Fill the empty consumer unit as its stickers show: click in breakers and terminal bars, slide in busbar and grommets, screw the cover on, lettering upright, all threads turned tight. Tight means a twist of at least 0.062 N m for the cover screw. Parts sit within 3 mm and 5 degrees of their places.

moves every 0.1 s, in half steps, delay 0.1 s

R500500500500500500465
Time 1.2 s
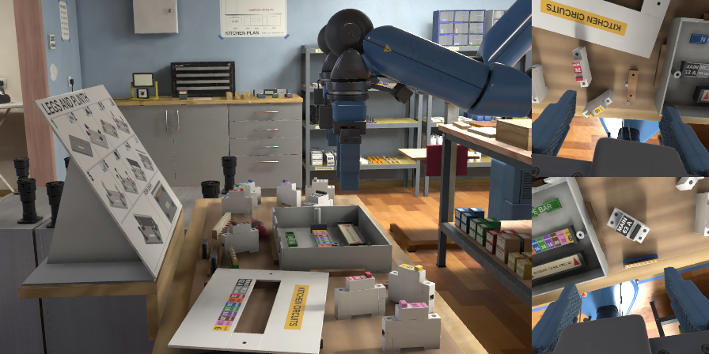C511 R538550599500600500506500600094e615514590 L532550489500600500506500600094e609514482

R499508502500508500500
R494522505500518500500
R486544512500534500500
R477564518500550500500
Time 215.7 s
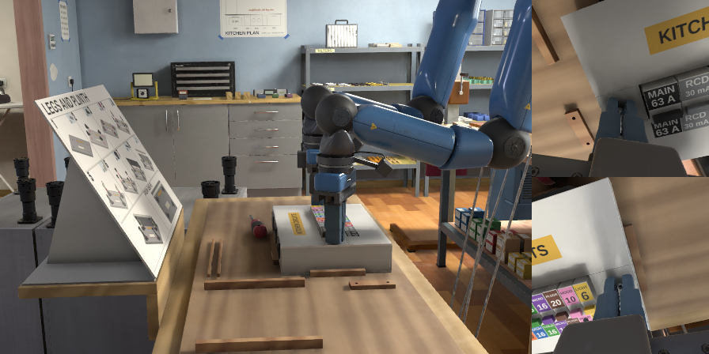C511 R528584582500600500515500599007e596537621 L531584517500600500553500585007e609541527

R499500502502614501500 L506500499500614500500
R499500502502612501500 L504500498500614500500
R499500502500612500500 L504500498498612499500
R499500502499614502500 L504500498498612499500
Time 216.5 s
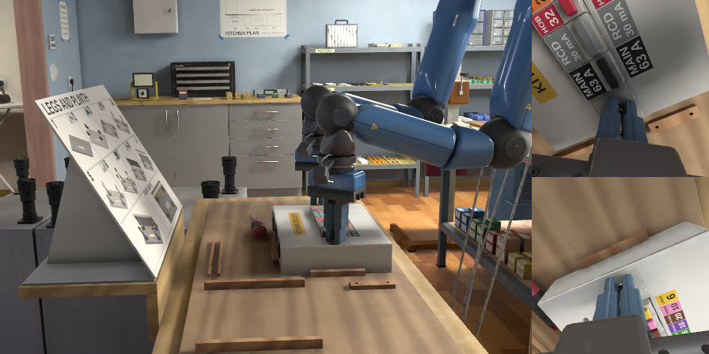C511 R528584582500600500595500469007e596537621 L531584517500600500575500434007e609541527

R500500503502572501515 L501500498500574500515
R502500501502544501500 L501500498500544500500
R502500501500518500500 L501500498500518500500
L501500498500506500500
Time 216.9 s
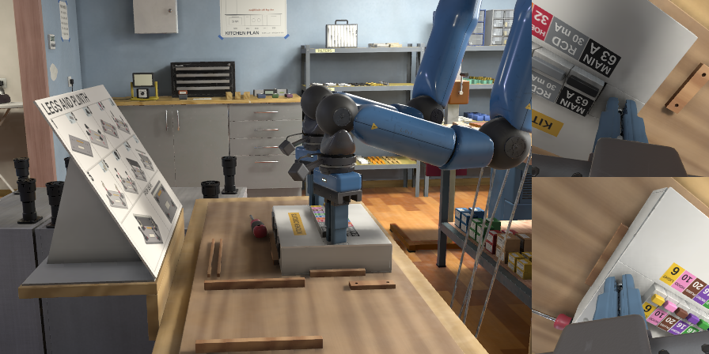C511 R528584582500600500571500430007e596537621 L531584517500600500538500408008e609541527

L500500500
hold
hold
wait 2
R500500500500472500500 L500500500500470500500
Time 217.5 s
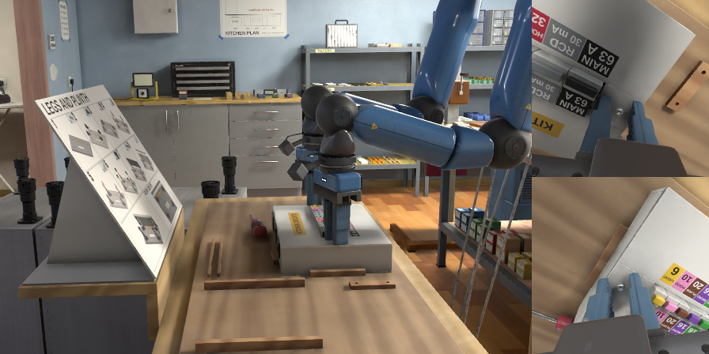C511 R528584582500600500571500429022e596537621 L531584517500600500537500407022e609541527

R500500500500440500500 L500500500500438500500
R500498500500414500500 L500500500500414500500
R500498500500396500500 L500500500500396500500
R500500500500388500500 L502500501500388500500
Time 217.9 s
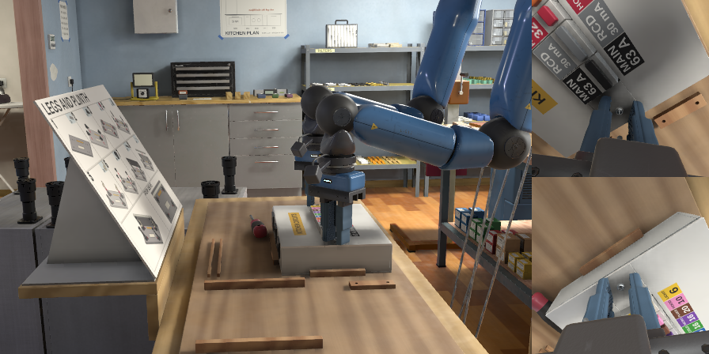C511 R528584582500600500596500473022e596537621 L531584517500600500578500438022e609541527

R500500500500386500500 L502500501500388500500
R500500500500388500500 L500500500500388500500
R500500500500388500500 L500500500500386500500
R500500500500386500500 L500500500500386500500
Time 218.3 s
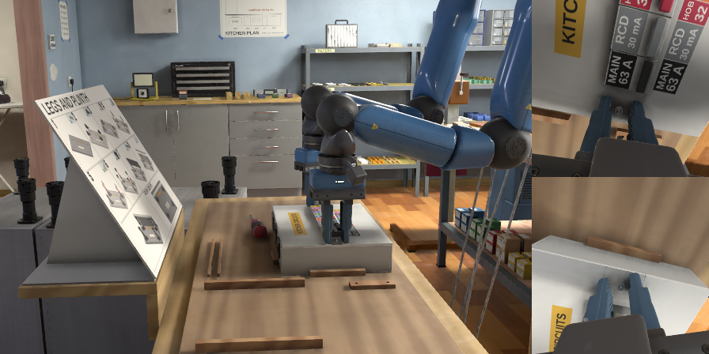C511 R528584582500600500583500556022e596537621 L531584517500600500598500519022e609541527

R500498500500386500500 L500500500500388500500
R500498500500388500500 L500500500501388498500
R500500500500388500500 L502500501501386498500
R500500500502386501500 L500500500500386500500
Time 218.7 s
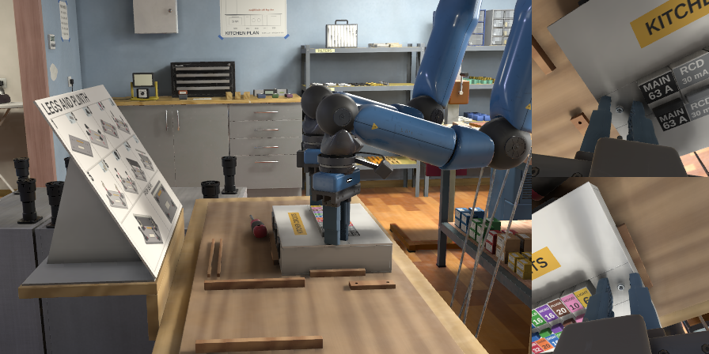C511 R528584582500600500510500599022e596537622 L531584517500600500549499587022e609541527

R500500500502386501500 L500500500498386499500
R502500501501386498500 L500500500500386500500
R500498500501386498500 L500500500500386500500
R500498500500388500500 L501498498500386500500
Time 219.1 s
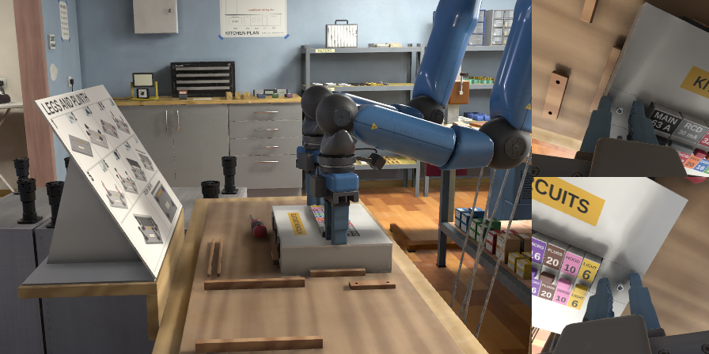C511 R528584582500600500430500572022e596537621 L531584517500600500464500593022e609541527

R500500500500388500500 L500498500500388500500
R500500500500386500500 L502500501500388500500
R500500500500386500500 L502500501500386500500
R502500501500386500500 L500500500500386500500
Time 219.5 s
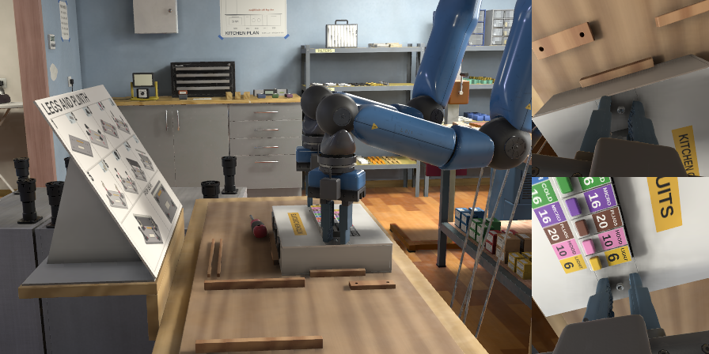C511 R527584582500600500400500493022e596537621 L531584517500600500406500533022e609541527

R502500501502386501500 L500498500500386500500
R500498500502386501500 L500498500500386500500
R500498500500388500500 L500500500500388500500
R500500500500388500500 L500500500500388500500
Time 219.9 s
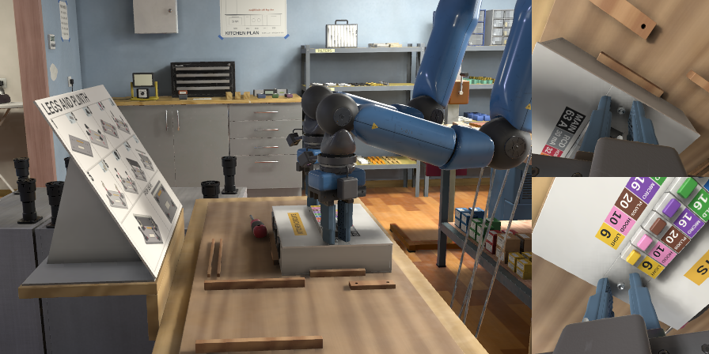C511 R528584582499600500441500419022e596537621 L531584517500600500414500449022e609541527

R500500500500390500478 L500500500500390500478
R500500500500406500500 L500500500500406500500
R500498500500428500500 L500500500500428500500
R501500498500460500500 L500498500500458500500
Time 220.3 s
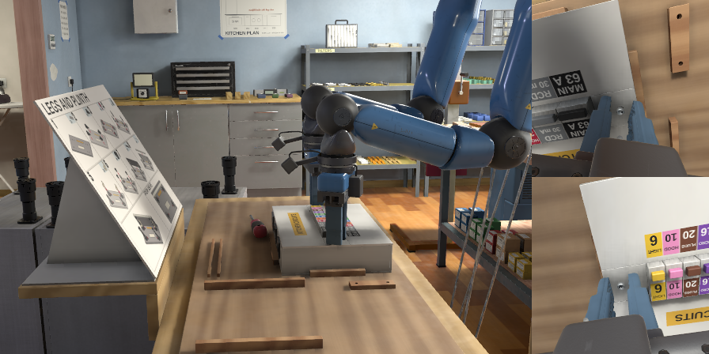C511 R527584582499600500513500401012e596537622 L531584517500600500473500404022e609541527

hold
R502500501500498500500
hold
hold
R502500501500506500500 L502500501500506500500
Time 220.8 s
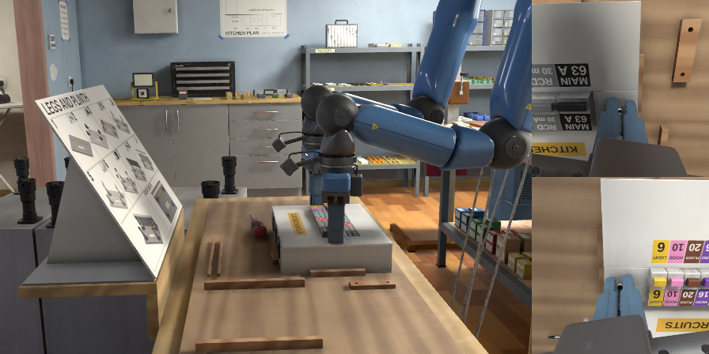C511 R528584582500600500525500403007e596537622 L531584517500600500485500401007e609541527

R502500501500530500500 L502500501500530500500
R502500501500556500500 L502500501500558500500
R502500501500584500500 L502500501500584500500
R500500500500604500500 L502500501500602500500
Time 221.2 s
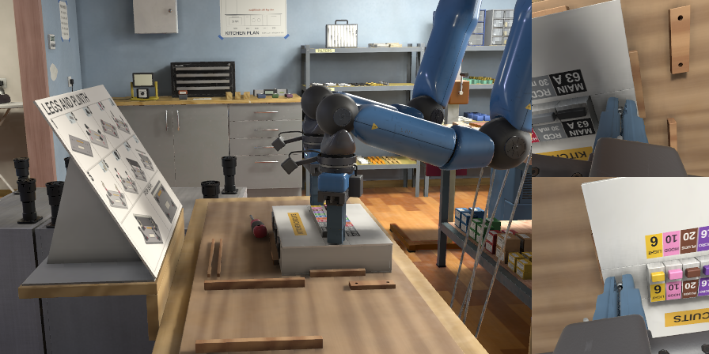C511 R527584582499600500502500400007e596537622 L531584517500600500462500407007e609541527

R500500500500610500500 L502500501500610500500
R500500500500612500500 L502500501500614500500
R500500500500614500500 L502500501500614500500
R500500500500612500500 L503500502500612500500
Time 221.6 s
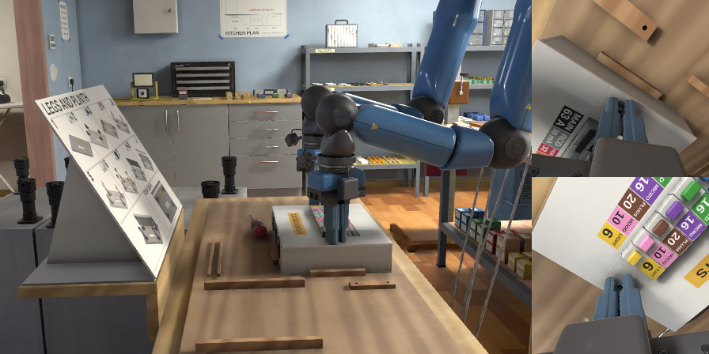C511 R528584582500600500428500431007e596537621 L531584517500600500406500465007e609541527

R500500500499612502500 L503500502500612500500
R500500500499614502500 L503500502501614498500
R500500500499612502500 L503500502501614498500
R500500500499612502500 L503500502501614498500
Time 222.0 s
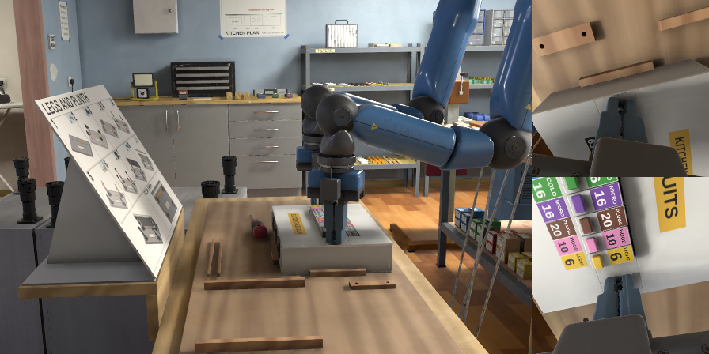C511 R528584582500600500401500510007e596537622 L531584517500600500412500548007e609541527

R500500500500612500500 L503500502501612498500
R500500500500614500500 L504500501501612498500
R500500500499614502500 L504500501500614500500
R500500500499612502500 L504500501500614500500
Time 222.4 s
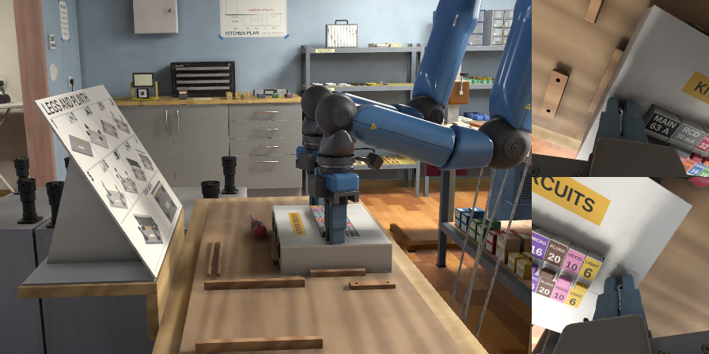C511 R528584582500600500443500582007e596537621 L531584517500600500480500598007e609541527

R499500502499612502500 L504500501500614500500
R499500502500614500500 L504500501501612498500
R499500502500614500500 L506500499500614500500
R499500502499612502500 L504500498500614500500
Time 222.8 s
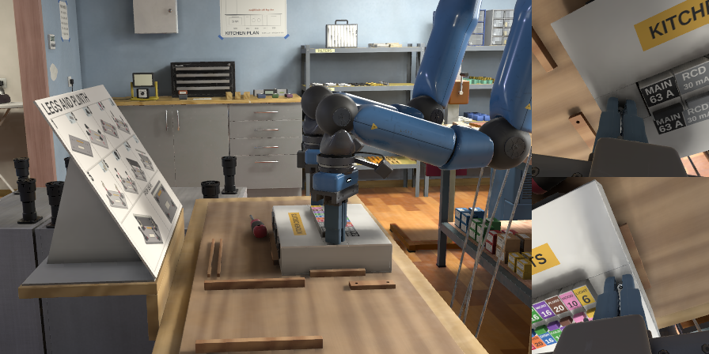C511 R528584582500600500526500596007e596537621 L531584517500600500562500579007e609541527

R499500502500612503500 L504500498498614499500
R499500502502614501500 L504500498498612499500
R499500502500614500500 L504500498500612500500
R499500502500614500500 L503500500500614500500
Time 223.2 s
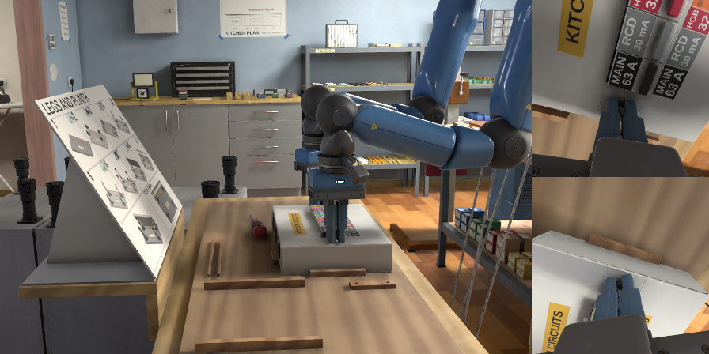C511 R528584582500600500590500543007e596537621 L531584517500600500600500504007e609541527

R499500502500612500500 L503500500500614500500
R499500502500610500500 L503500500500610500500
R500500503502594501500 L501500498500594500500
R500500503502572501515 L501500498500572500515
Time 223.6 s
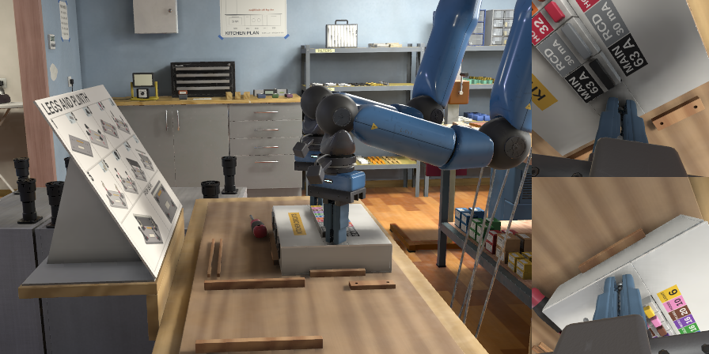C511 R528584582500600500591500459007e596537621 L531584517500600500568500427007e609541527

R502500501500542500500 L501500498500544500500
R502500501500518500500 L501500498500518500500
L501500498500506500500
hold
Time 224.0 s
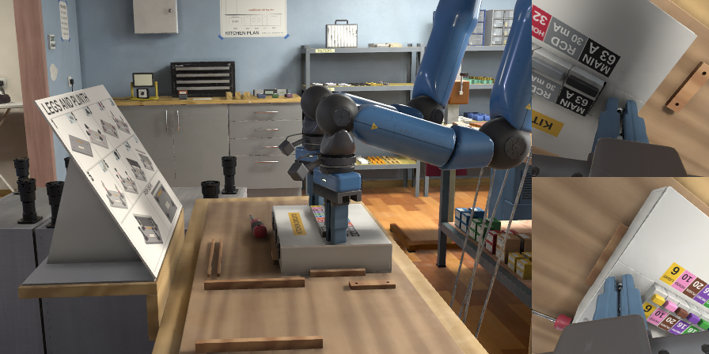C511 R528584582500600500571500429007e596537621 L531584517500600500538500407015e609541527

hold
hold
hold
hold
R500498500500472500500 L500500500500470500500
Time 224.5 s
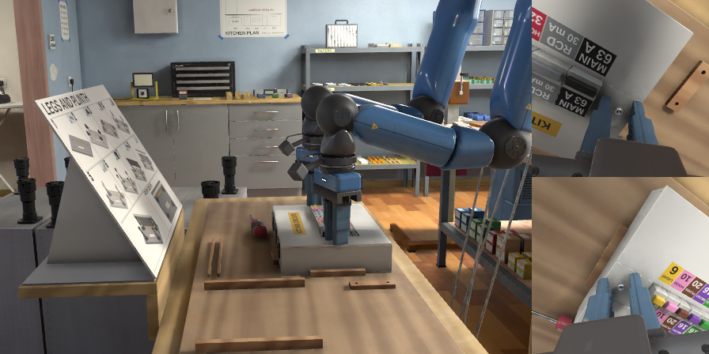C511 R528584582500600500571500429022e596537621 L531584517500600500537500407022e609541527

R500498500500440500500 L500500500500438500500
R500500500500414500500 L502500501500414500500
R500500500500396500500 L502500501500396500500
R500500500500388500500 L500500500500390500500
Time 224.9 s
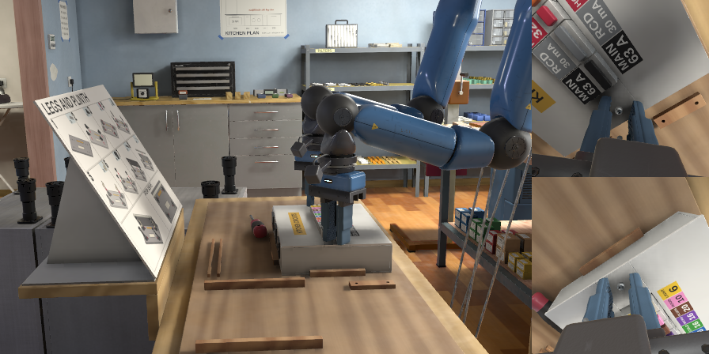C511 R528584582500600500596500473022e596537621 L531584517500600500578500438022e609541527

R500498500500386500500 L500500500500388500500
R500498500500386500500 L500500500500386500500
R500500500500386500500 L500500500500386500500
R500500500500388500500 L500500500500388500500
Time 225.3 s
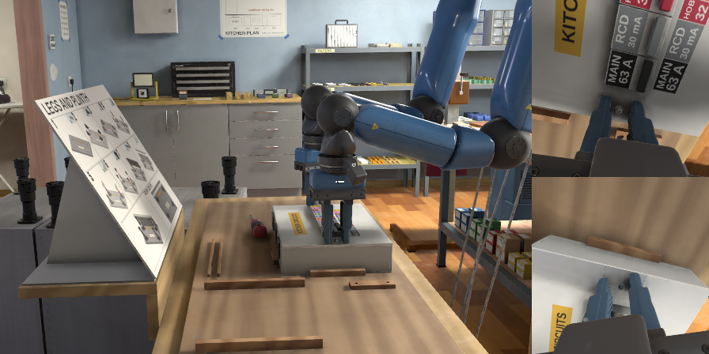C511 R528584582500600500582500557022e596537621 L531584517500600500598500520022e609541527

R500500500500388500500 L502500501501386498500
R500500500502386501500 L502500501501386498500
R500500500502386501500 L500500500500386500500
R500498500501386498500 L500500500500386500500
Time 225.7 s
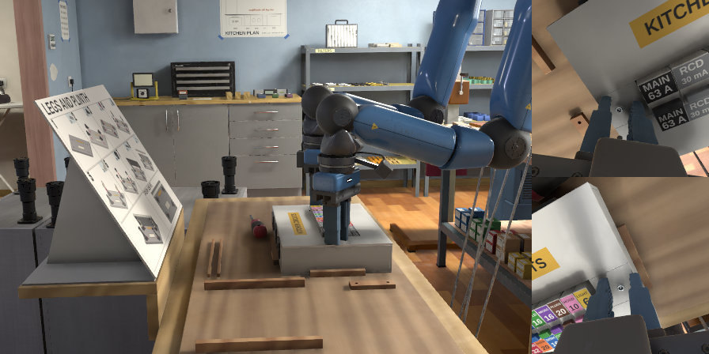C511 R528584582499600500510500600022e596537622 L531584517500600500548499587022e609541527

R500498500501388498500 L500500500500388500500
R500500500500388500500 L500500500498388499500
R502500501500386500500 L500500500500386500500
R502500501500386500500 L500500500500386500500
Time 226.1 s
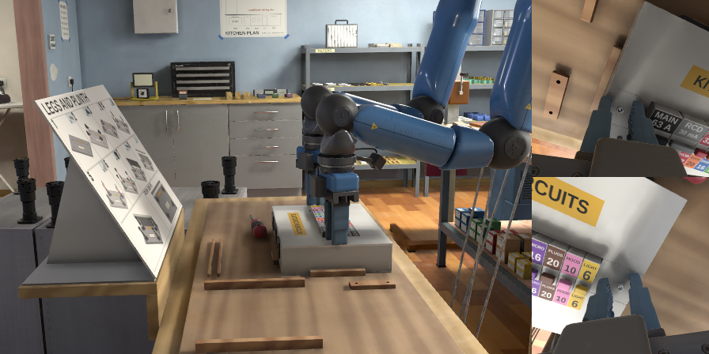C511 R527584582500600500430500572022e596537621 L531584517500600500464500593022e609541527

R500500500500388500500 L500500500500386500500
R500500500502388501500 L500500500500388500500
R500498500502386501500 L500500500500388500500
R501498498501386498500 L501500498500386500500
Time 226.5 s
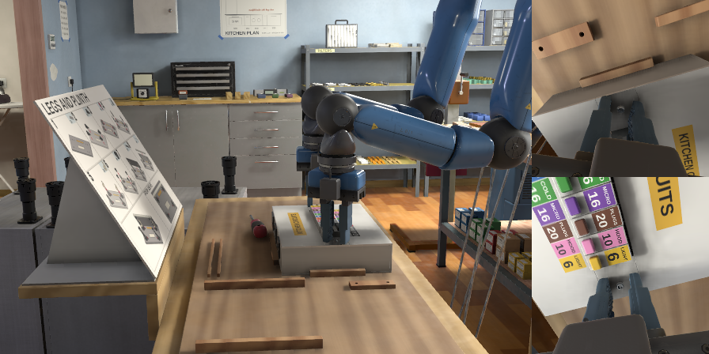C511 R528584582499600500400499493022e596537622 L531584517500600500406500533022e609541527

R500500500501386498500 L501500498500386500500
R500500500500386500500 L500500500500386500500
R500500500500388500500 L500500500500386500500
R500500500500388500500 L500500500500386500500
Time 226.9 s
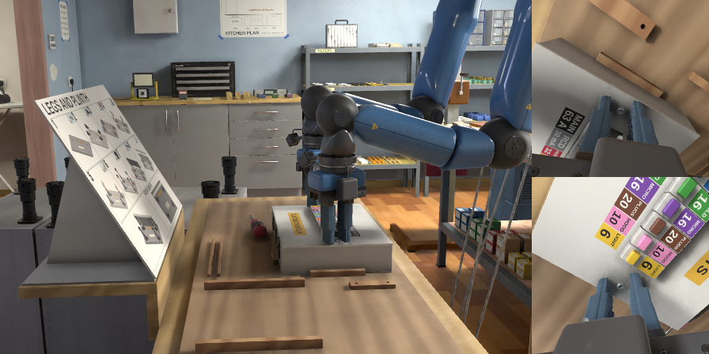C511 R528584582500600500441500419022e596537621 L531584517500600500414500449022e609541527

R500498500500390500478 L500500500500390500478
R500498500500406500500 L502500501500408500500
R500500500500428500500 L502500501500428500500
R500500500500460500500 L500500500500460500500
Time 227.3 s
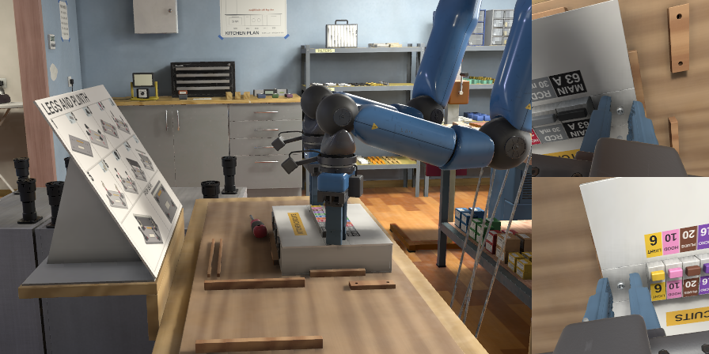C511 R527584582500600500513500401022e596537621 L531584517500600500473500404022e609541527

L500500500501488498500
R502500501500498500500 L502500501500498500500
R502500501
hold
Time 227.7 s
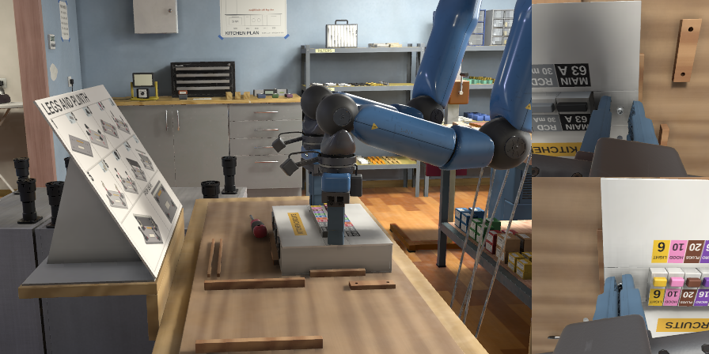C511 R527584582500600500525500403007e596537621 L531584517500600500485500401015e609541527

R502500501500506500500 L500500500500506500500
R502500501500530500500 L500500500501530498500
R502500501500558500500 L500500500500558500500
R502500501500584500500 L500500500500584500500
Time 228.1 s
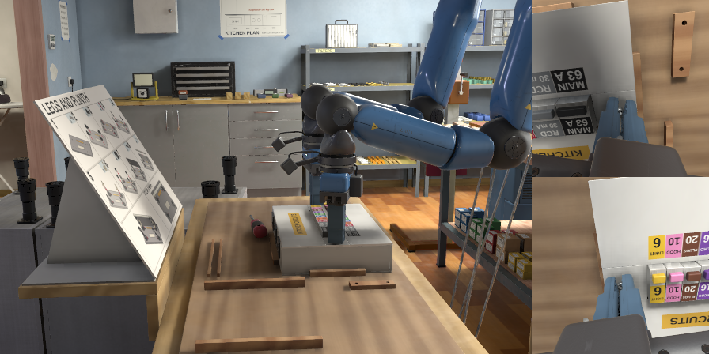C511 R527584582499600500509500400006e596537621 L531584517500600500469500405007e609541527

R502500501500602500500 L502500501501604498500
R501500498500610500500 L502500501500612500500
R501500498500614500500 L500500503500612500500
R501500498500612500500 L500500503501612498500
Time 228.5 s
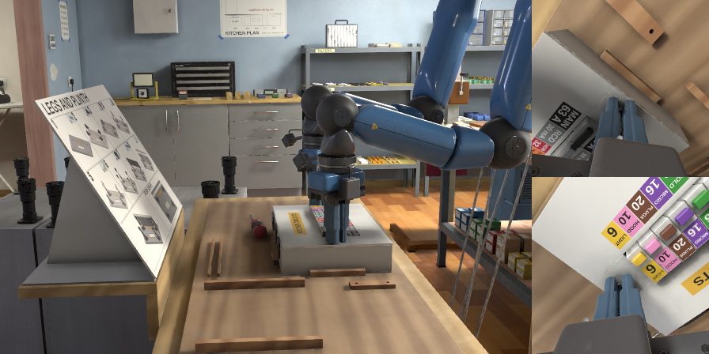C511 R528584582500600500436500423006e596537622 L531584517500600500411500454007e609541527

R500500500500612500500 L502500504501616498500
R500500500499612502500 L503500502500614500500
R500500500499614502500 L503500502501614498500
R500500500499614502500 L503500502501614498500
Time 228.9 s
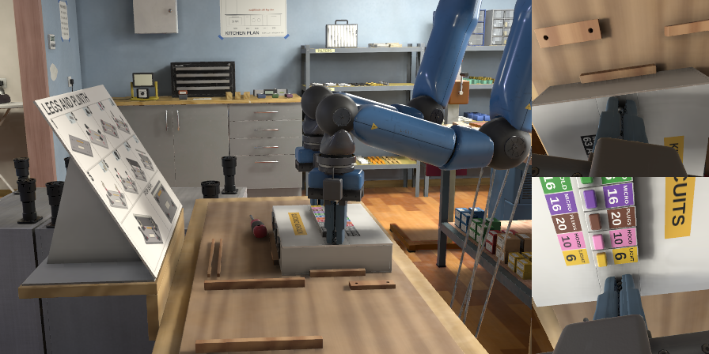C511 R528584582500600501400500499006e596537621 L531584517500600500408500538007e609541527

R500500500499612502500 L503500502500614500500
R498500499499612502500 L505500504500612500500
R498500499499614502500 L506500502501614498500
R498500499499614502500 L504500501501614498500
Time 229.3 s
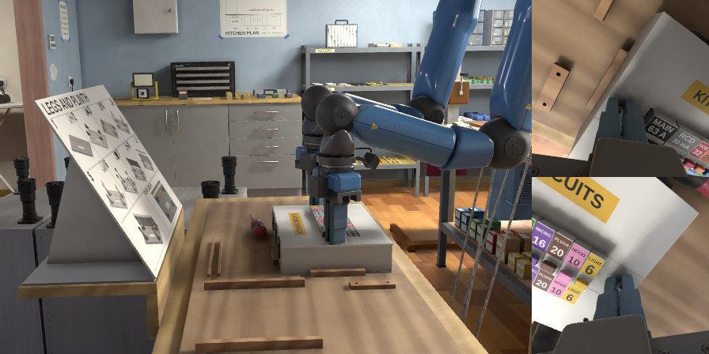C511 R528584582500600500435500576006e596537621 L531584517499600500469500595007e609541527

R498500499499612502500 L504500501501614498500
R498500499499612502500 L504500501501614498500
R497500500499614502500 L504500501500614500500
R497500500499614502500 L506500499500614500500
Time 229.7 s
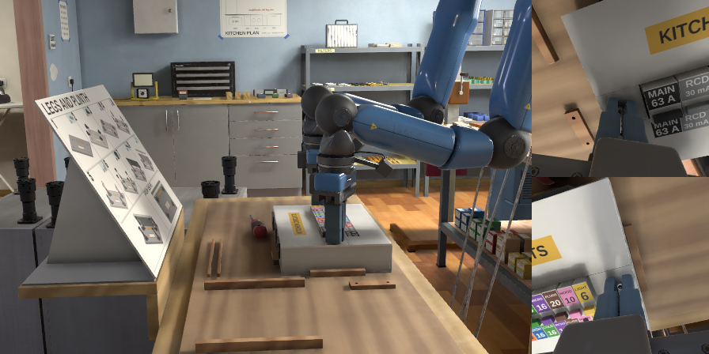C511 R528584582500600500516500599006e596537621 L531584517500600500553500585007e609541527

R497500500500612500500 L506500499500614500500
R499500502502612501500 L504500498498612499500
R499500502500612503500 L504500498498612499500
R499500502500614503500 L504500498498614499500
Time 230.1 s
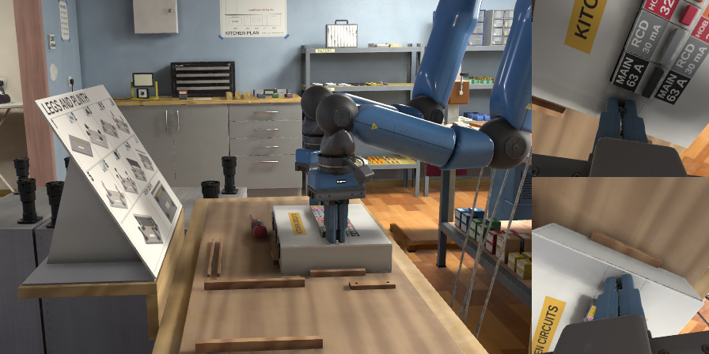C511 R528584582500600500585500552006e596537621 L531584517500600500599500514007e609541527

R499500502500614500500 L504500498500612500500
R499500502500614500500 L502500497500612500500
R500500500500610500500 L503500500500610500500
R500500500499594502500 L503500500498596499500
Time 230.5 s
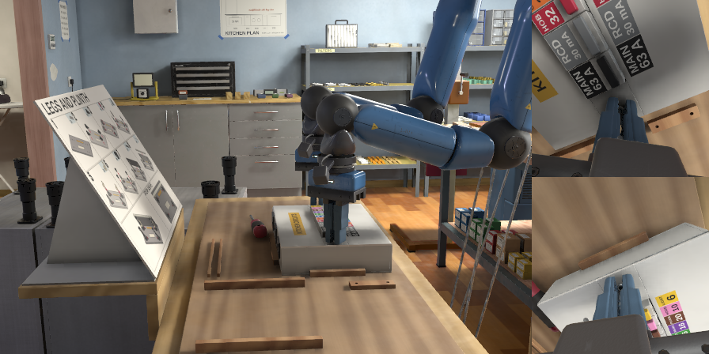C511 R528584582500600500595500469007e596537621 L531584517500600500576500435007e609541527

R500500500499574502515 L503500500498574499515
R500500500500546500500 L503500500500544500500
R500500500502520501500 L501500498500520500500
hold
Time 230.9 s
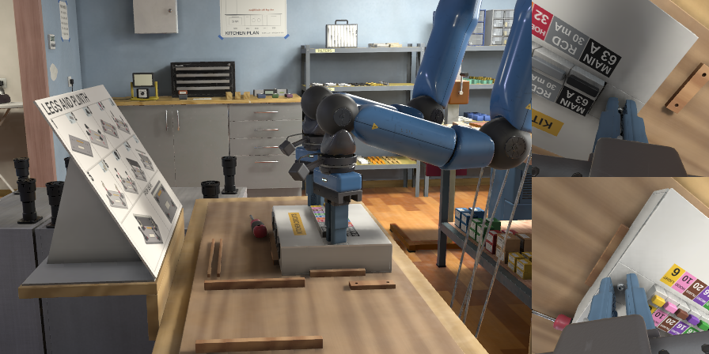C511 R528584582500600500571500430022e596537622 L531584517500600500538500408007e609541527

R500498500500500500500
hold
R500500500
hold
hold
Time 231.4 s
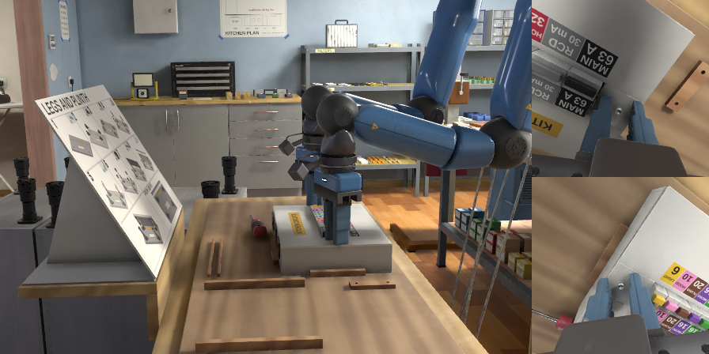C511 R528584582499600500571501429022e596537621 L531584517500600500537500407022e609541527

hold
R497484500500498500500 L499494502497486498500
R489468502500492500524 L495488504492468497500
R459468504500470500500 L492480504488448493500
R430476510500446500500 L492476504485432494526
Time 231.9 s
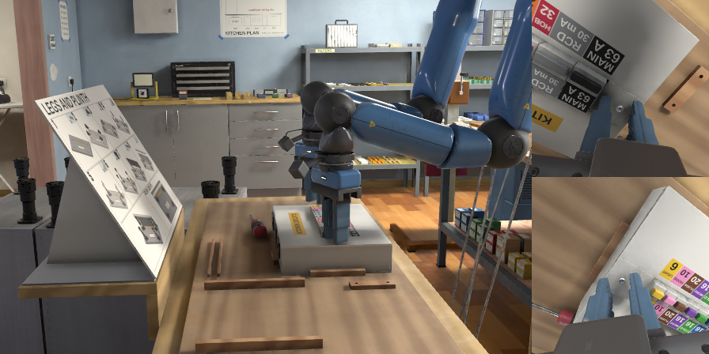C511 R527580582499600500573501431022e595537621 L531583517502600497548497412022e608541527

R412486511501432498500 L488472506486426502500
R406492512501428498500 L486472509490422513500
R409494511500428500500 L484472511498422516500
R417494510499432502500 L484470511507422518500
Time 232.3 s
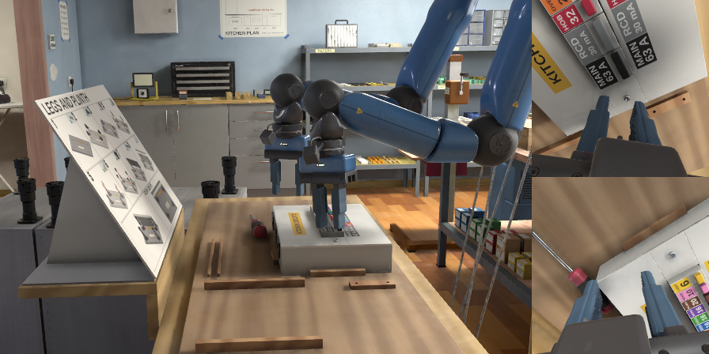C511 R508577584500600500596500472046e580530617 L528577519504599490587492451033e603539528

R437496507499448502500 L486470512515424516500
R456496505500466503500 L486472515525426514500
R478498503500482503500 L485470516534430511500
R494500501500494500500 L484470518541434506500
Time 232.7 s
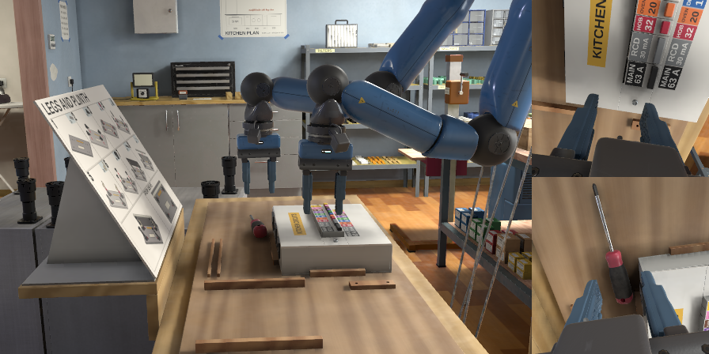C511 R494576586500600500599500513046e568521615 L525571522495600501600505508048e603539527

R500500500 L486470519546438499500
L487468520552440494500
L486466522555442487500
L486466522558444479500
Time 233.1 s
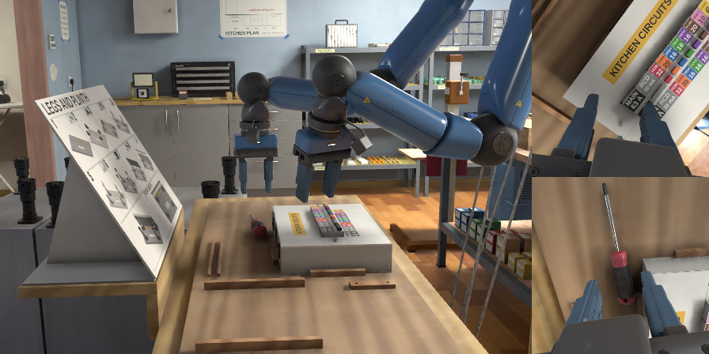C511 R493576586500600500599500515046e567520615 L521564526487594531584494554048e601539524

L487464520560442467500
L488464519556442459500
L490472513541452459500
L494480511529462462500
